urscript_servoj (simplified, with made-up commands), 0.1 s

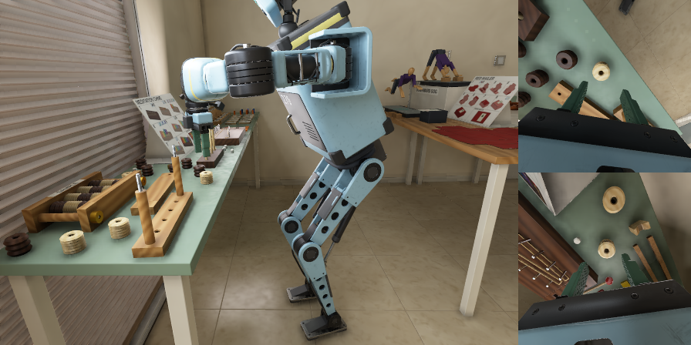R joints 95 74 -64 61 82 -92 -67, 463 -672 890, -2 0 -100, 79 -61 -2, 60. L joints 115 39 -92 113 -94 88 -86, 456 155 893, 0 0 -100, -34 94 0, 60. Torso joints 399. Base. Camera 455 1062 1109, -18 -93 -32, -98 21 -5
right: servoj([1.6536, 1.2956, -1.1114, 1.0664, 1.4340, -1.6083, -1.1722])
right: rq_move(116)
left: servoj([2.0009, 0.6888, -1.6022, 1.9739, -1.6324, 1.5310, -1.5060])
left: rq_move(117)
set_torso([0.399])
set_base([0.000, 0.000, 0.0000])

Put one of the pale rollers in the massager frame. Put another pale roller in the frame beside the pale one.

right: servoj([1.5967, 1.2710, -1.1164, 1.0236, 1.4391, -1.5359, -1.1906])
left: servoj([1.9379, 0.6678, -1.6316, 1.9741, -1.7055, 1.4828, -1.4400])
set_base([0.000, 0.000, 0.0001])
